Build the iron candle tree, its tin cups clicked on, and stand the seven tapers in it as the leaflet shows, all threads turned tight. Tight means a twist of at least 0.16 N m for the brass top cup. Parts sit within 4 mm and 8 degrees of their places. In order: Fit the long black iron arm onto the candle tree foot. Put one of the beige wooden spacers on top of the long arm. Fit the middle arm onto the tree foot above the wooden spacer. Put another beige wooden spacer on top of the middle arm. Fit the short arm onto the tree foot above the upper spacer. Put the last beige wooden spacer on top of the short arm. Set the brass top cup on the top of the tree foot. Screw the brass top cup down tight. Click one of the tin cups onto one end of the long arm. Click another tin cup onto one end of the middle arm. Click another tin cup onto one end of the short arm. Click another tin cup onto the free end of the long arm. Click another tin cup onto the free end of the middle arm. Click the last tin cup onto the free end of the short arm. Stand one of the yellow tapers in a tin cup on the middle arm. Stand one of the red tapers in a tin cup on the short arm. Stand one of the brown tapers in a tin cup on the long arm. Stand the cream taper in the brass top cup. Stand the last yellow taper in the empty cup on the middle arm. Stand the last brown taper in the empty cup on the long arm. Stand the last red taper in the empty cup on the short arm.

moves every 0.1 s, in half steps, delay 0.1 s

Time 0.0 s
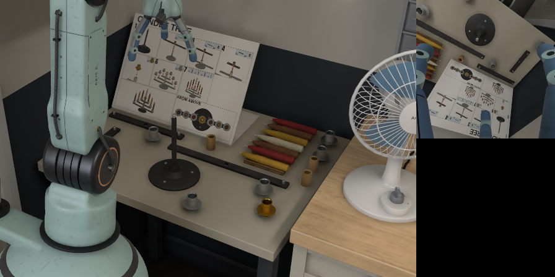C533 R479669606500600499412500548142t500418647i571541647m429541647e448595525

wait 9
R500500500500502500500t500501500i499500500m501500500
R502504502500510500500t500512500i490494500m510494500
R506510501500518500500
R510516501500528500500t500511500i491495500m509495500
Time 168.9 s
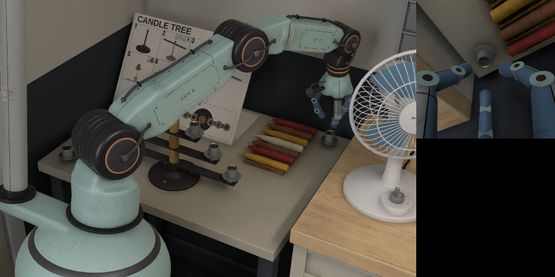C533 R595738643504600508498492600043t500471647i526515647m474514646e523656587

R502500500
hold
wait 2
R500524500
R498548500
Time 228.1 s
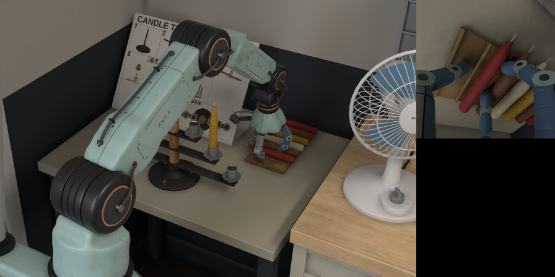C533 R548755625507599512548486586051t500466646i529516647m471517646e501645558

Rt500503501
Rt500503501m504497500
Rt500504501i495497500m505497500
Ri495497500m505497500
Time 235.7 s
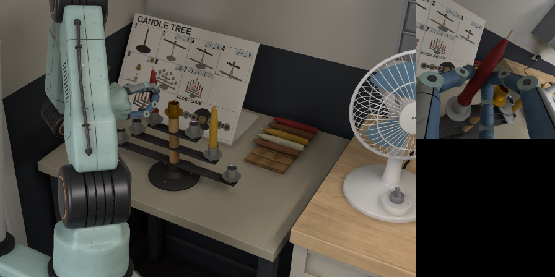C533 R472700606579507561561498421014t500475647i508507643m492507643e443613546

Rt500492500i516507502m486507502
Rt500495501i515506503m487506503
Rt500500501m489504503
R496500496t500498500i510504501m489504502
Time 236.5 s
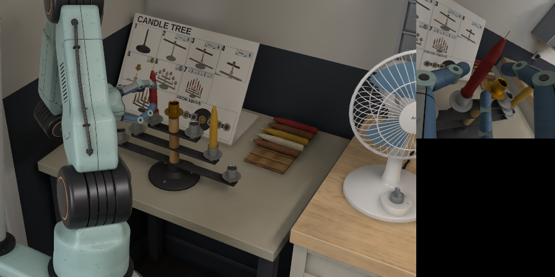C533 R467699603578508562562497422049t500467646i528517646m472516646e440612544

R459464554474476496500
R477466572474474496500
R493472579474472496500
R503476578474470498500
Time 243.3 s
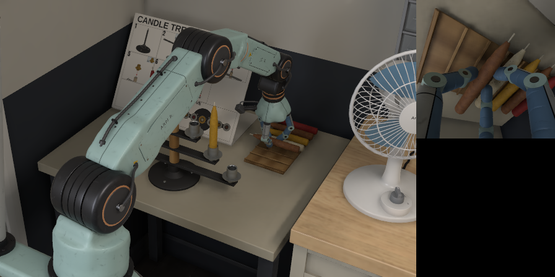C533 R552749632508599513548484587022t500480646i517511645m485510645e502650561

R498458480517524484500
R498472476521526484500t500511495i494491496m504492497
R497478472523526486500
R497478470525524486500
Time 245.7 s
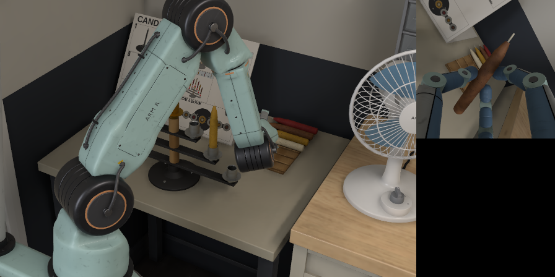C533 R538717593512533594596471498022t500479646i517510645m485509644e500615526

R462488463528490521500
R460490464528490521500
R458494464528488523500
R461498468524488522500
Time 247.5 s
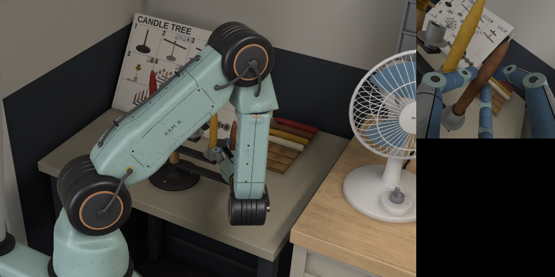C533 R523718580494500600600498506022t500479646i517510645m485509644e520631524

hold
hold
R500508500
R500518500
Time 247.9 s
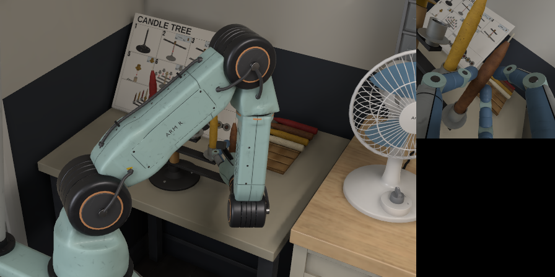C533 R523719580494500600600498506022t500479646i517510645m485509644e520632525

R502520500
R502518500t500511495i497495498m501496499
R500510500t500504499i499498500m500498500
Rt500499500i501500500m499500500
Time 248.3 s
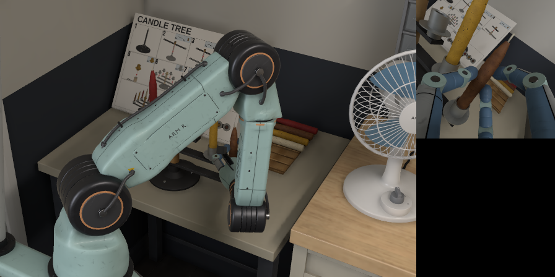C533 R523723580494500600600498506022t500479646i517510645m485509645e523636526

Rt500496500i503501500m497501500
Rt500495500i505502500m495502500
Rt500493500i508504501m492504501
Rt500495500i506503501
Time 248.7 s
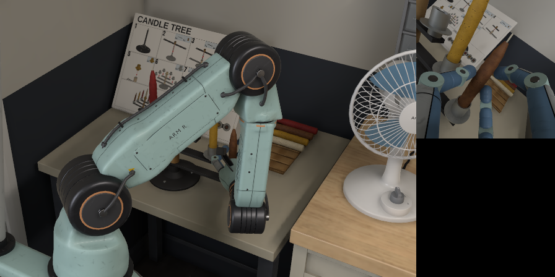C533 R523724580494500600600498506026t500476647i518511645m483510645e523637526

hold
R500500496t500495500i506503500m494504501
R501500472m494503501
R507502449498500498500t500496500m495503501
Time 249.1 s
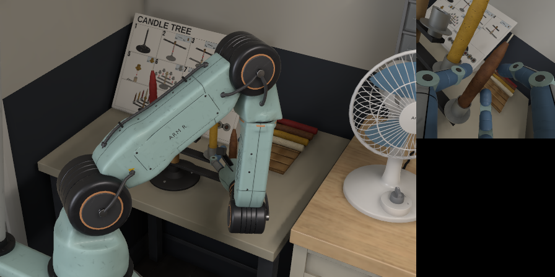C533 R523723579494500600600498506041t500470647i525514646m476514646e523636525

R530504453489504489500
R550508471480508482500
R560510492474510478500
R561510510472512479500
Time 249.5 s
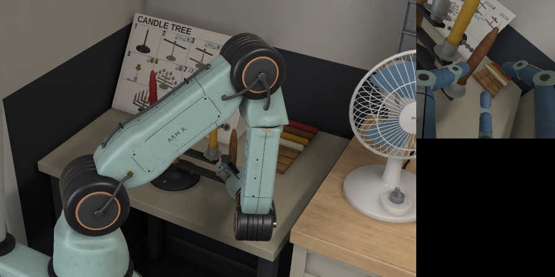C533 R529725570498508600600491503051t500466647i529517646m471517647e524633517

R560510520472512479500
R557510527470512479500
R553512533470512479500
R550512538470510479500
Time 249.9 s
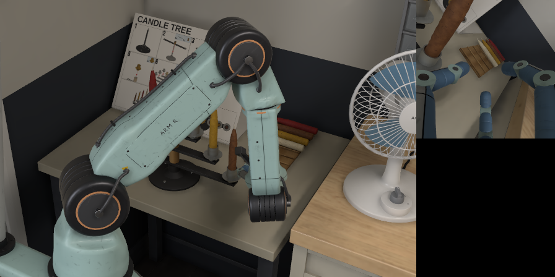C533 R542728574508529595597475499051t500466647i529517646m471517647e517625518

R544512542468510481500
R541510546468510481500
R535510551470508479500
R531510551470508479500
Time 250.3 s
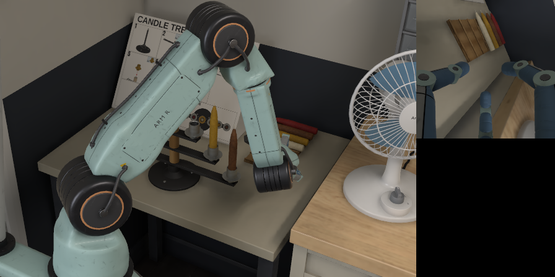C533 R553731583520548586592461500051t500466647i529517646m471517647e509620524

R527510552468506479500
R521508556468504479500
R515506557468502479500
R511506555468500481500
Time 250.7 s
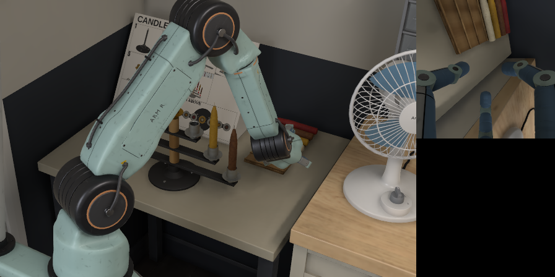C533 R560734594532562572584447508051t500466647i529517646m471517647e502619530

R507506554468498483500
R503506556466496485500
R499508554465494487500
R497508553465492489500
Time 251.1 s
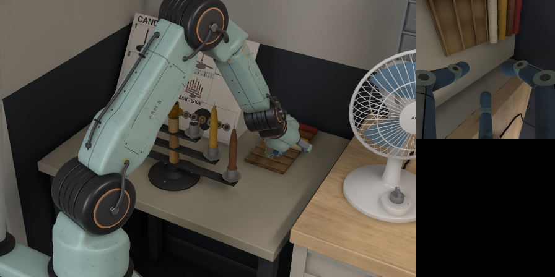C533 R562736606540573556576440524051t500466647i529517646m471517647e497620537

R495508553465488493500
R493508553466486499500
R495506551468484503500
R493506549468480505500
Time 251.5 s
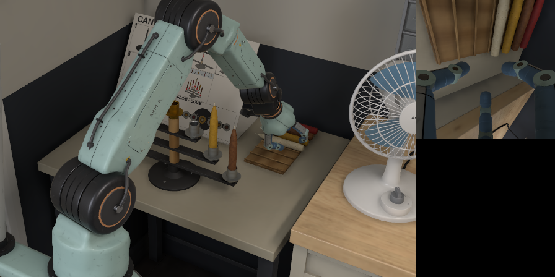C533 R561738617540583538570446546051t500466647i529517646m471517647e495625545

R495506549471478509500
R495504551473478511500
R495504551475476514500
R495502549479474516500
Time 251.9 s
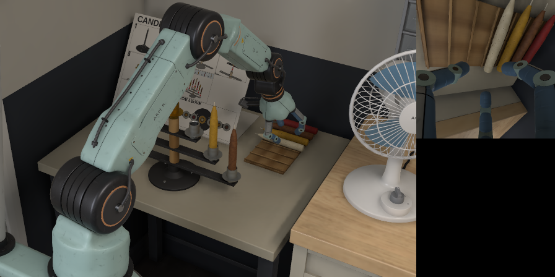C533 R559740628529593524564462567051t500466647i529517646m471517647e497634553

R494500545484474518500
R494500541486476517500
R493500531489480515500
R496502520493486511500
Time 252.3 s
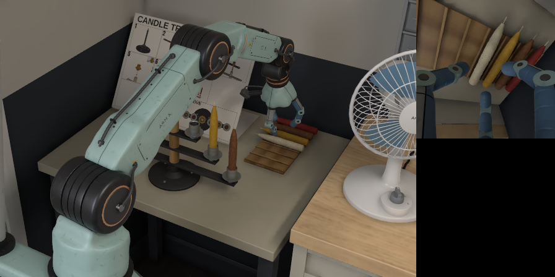C533 R557740637513598515553481582051t500466647i529517646m471517647e502650561

R499500510498492504500
hold
R500498500500500500500
hold
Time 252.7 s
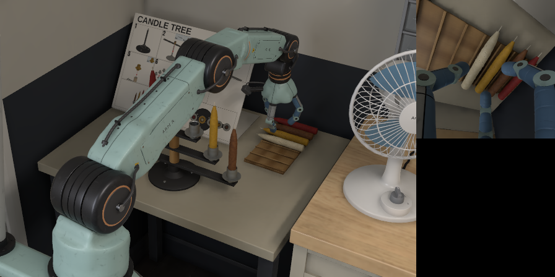C533 R556740640507599513548486586051t500466647i529517646m471517647e503657563

hold
R502524498
R502548498
R504558498
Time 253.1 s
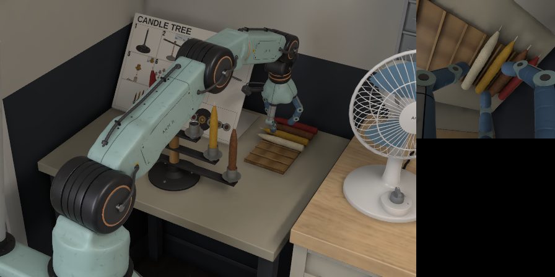C533 R556741640507599512548486586051t500466647i529517646m471517647e504658563

R502554498
R500544500
R500532500
R500518500
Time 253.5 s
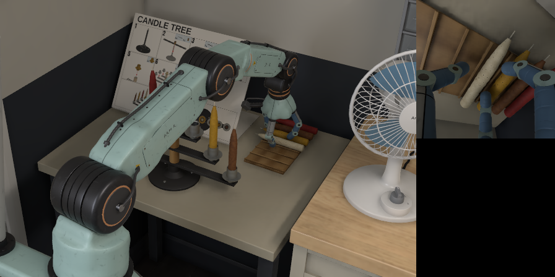C533 R557754640507599512548486586051t500466647i529517646m471517647e505663565

hold
hold
Rt500504501i496498501m504497500
hold
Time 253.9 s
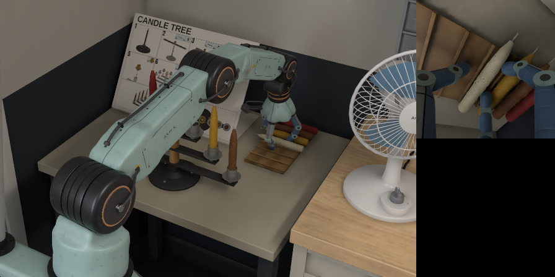C533 R557755639507599512548486586050t500467646i529517646m471517647e505665565

Ri496498500m504497500
Rt500505500i495497500m505497500
Rt500505500i495497500m505497500
Rt500505500m505497500
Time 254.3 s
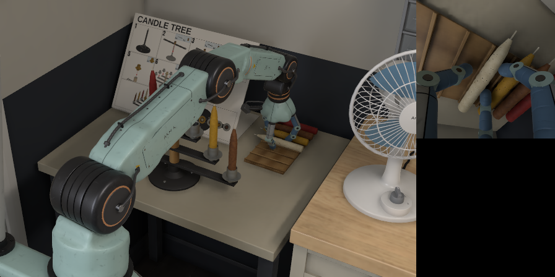C533 R557755639507599512548486586040t500472646i524514647m475514647e505665565

Rt500504500i500500499m505497499
Rt500504500i501500499m505496499
Rt500504500m505496499
Rt500504500m501498499
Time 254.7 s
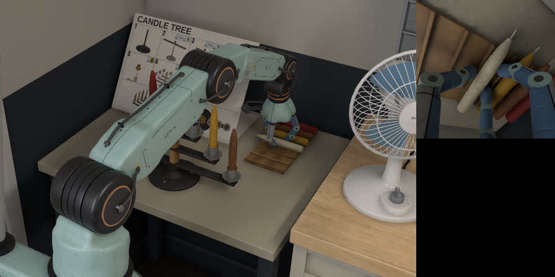C533 R557755640507599512548486586033t500478646i523514646m479513647e505665565

Rt500504500
R500504500t500501499i497498499m504496498
Rt500503498i492495497m509493496
Rt500507497i487492495m514490494
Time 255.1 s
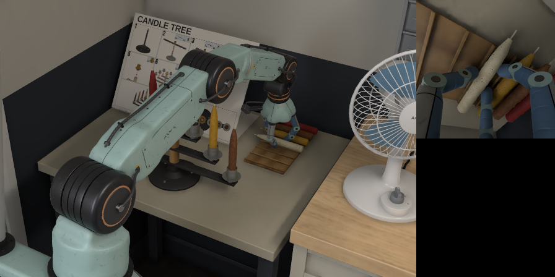C533 R557755640507599512548486586031t500480646i523513646m480513647e505665565

Rt500509496
Rt500510496i493494497
Ri494494497m508492496
hold
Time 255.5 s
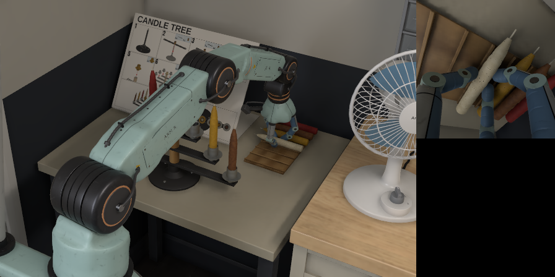C533 R557756640507599512548486586019t500480645i514511644m489511644e505665565

Rm507492496
R500488500
R500460500
R496432496504506496500
R487418493511514487500
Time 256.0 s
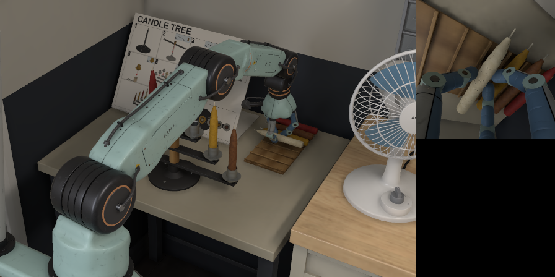C533 R557750640508599513549485586018t500480646i513510643m490510644e504663564

R477422488516520482500
R470432481520524482500
R464442475525524484500
R461448472527520485500
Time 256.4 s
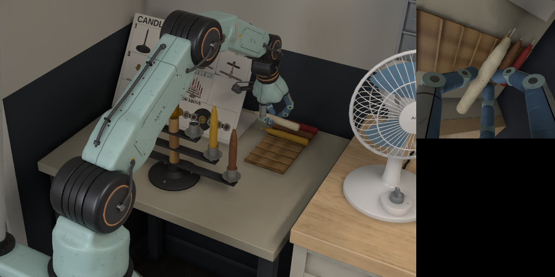C533 R553735637521595522557470576017t500480646i513510643m490510644e496639557

R457452470529518489500
R453452472533516491500
R451452474534512497500
R452452478536510501500
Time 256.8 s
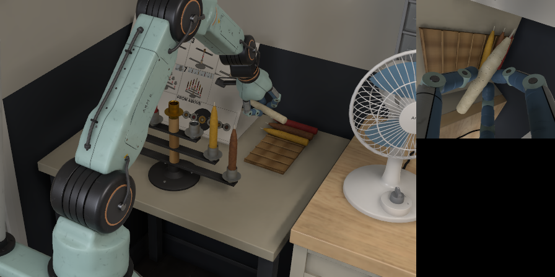C533 R543723631535584541563447556017t500480646i513510643m491510644e486620546

R458458482533508505500
R469470489525504506500
R475478492518502504500
R475480492519500506500m504492497
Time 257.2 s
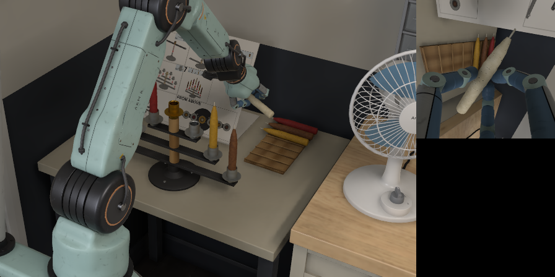C533 R535714628535574557567438540017t500480646i513510643m491510644e480611536

R471472491523500510500
R460464486528498515500
R456458482530496519500
R456456478532494521500
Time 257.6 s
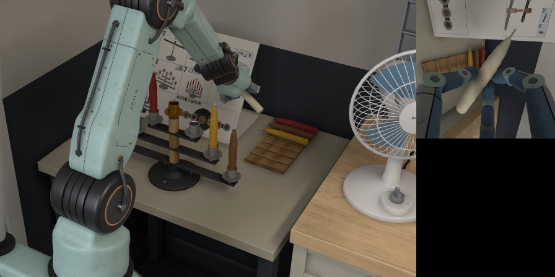C533 R527706626529565571573437528017t500480646i512510643m490510644e476606530

R458460478530492521500
R456460478528490523500
R456462476527490526500
R458466476525488528500
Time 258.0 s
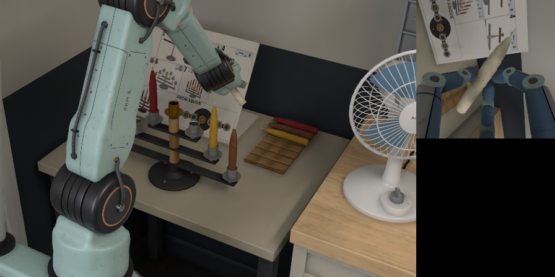C533 R517697622514551585581445519017t500480646i512510643m490510644e473602521

R458468476523486528500t500511496i498494498
R459468474521484528500
R459470474521482528500
R461474473519482528500
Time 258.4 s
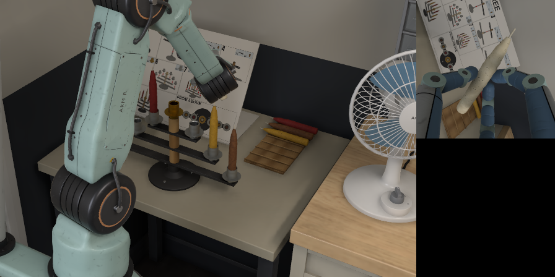C533 R507689616495537593590461520017t500480646i513510643m491510644e471600516

R463476473517482529500
R463476473517480529500
R461480472517480529500m503491496
R461484470515480529500
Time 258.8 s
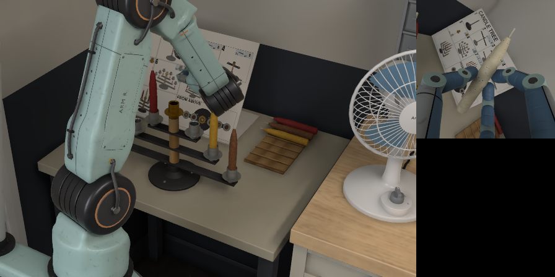C533 R498683610476521595593478529017t500480646i513510643m491510644e472600516

R461488470513480529500
R461492470511478529500
R468496475508480525500
R476498482508486519500
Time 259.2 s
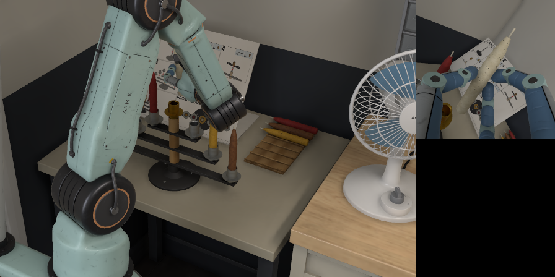C533 R488680603459506591591495541017t500479646i513510643m491510643e476602518

R485498487505492512500
hold
R498500500500498500500
hold
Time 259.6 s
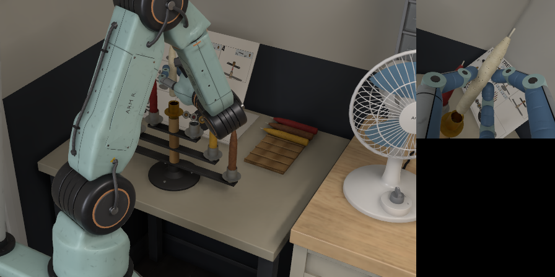C533 R486679601454500589589500546017t500479646i513510643m491510643e479603520

hold
R502514500500500502500t500512494m502492497
R504528502498500504500
R504528504
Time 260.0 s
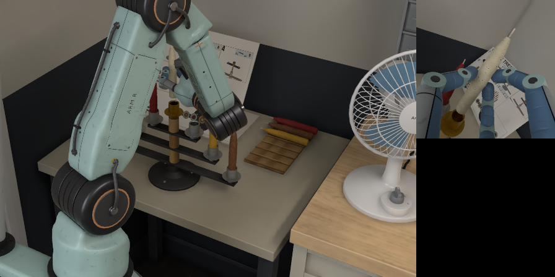C533 R486681601454500589589501546017t500480646i513510643m490510643e480604521

R502520502
R500516500
R500516498
R500510500
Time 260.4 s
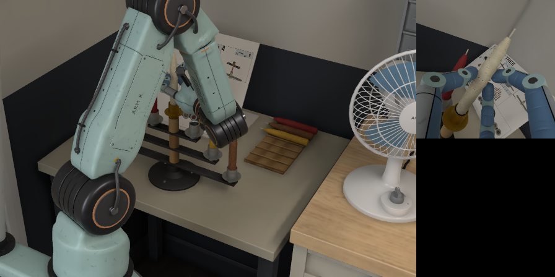C533 R486686601454500589589502546017t500480646i513510643m490510643e484606524

hold
hold
hold
R500510500
R500518500
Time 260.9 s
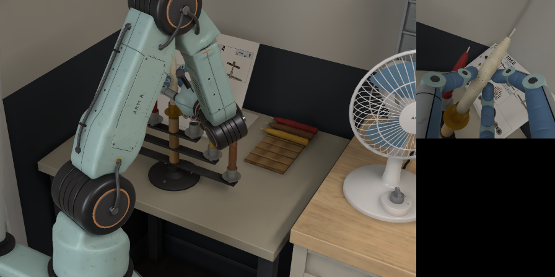C533 R486687601454500589589502546017t500480646i513510643m490510643e485607525

R500520500
R500518500t500509496i499496499m502495498
Rt500503499i500499500m501498500
R500502500t500499500i501501500m499500500
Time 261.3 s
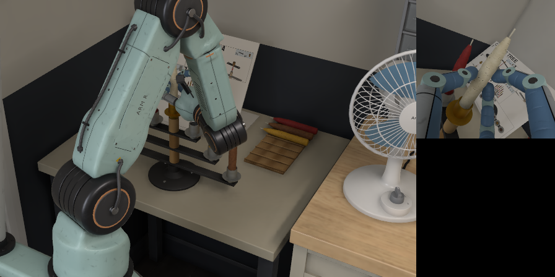C533 R486691601454500589589502546017t500480646i513510643m490510643e488609528

Rt500497500i503501500m497501500
Rt500495500i505502500m495502500
Rt500493500i510504502m488504502
Ri509503502m487504502
